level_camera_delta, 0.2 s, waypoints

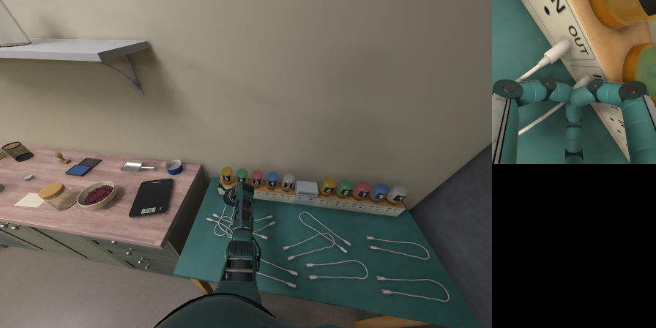R -48 761 560, 10 79 61, 92 -31 25, 0, tips 0 -10 137, 4 2 133, -9 5 137. Base. Head -23 43. Camera 801, 0 68 73, 100 0 0

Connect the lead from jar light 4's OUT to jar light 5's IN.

R501499502501500500516t500522480i479488477m526485471 B500500500
